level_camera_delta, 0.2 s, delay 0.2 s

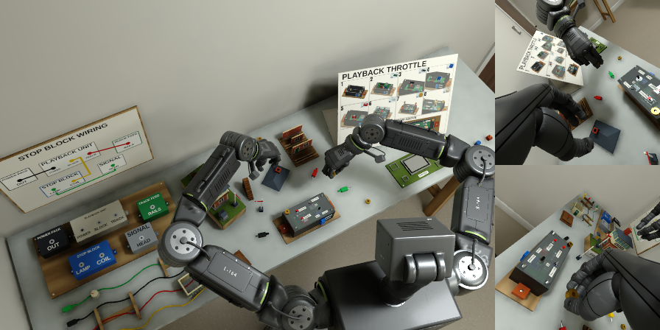R 291 1254 673, 0 100 0, -92 0 -40, 8, tips 12 28 104, 20 49 105, 5 49 105, -9 35 47, -18 35 43. L 77 1174 653, -1 100 0, -85 0 -53, 24, tips 13 -21 104, 20 -57 105, 6 -57 105, -8 -33 56, -18 -33 50. Base. Camera 2256, 2 87 49, 100 -2 0

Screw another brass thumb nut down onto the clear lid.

R500500500500500500492t501511496i499494498m500494498r500501500l500500500 L500500499500500500501t500500500i500501500m500499500r500500500l500500500 B500500471
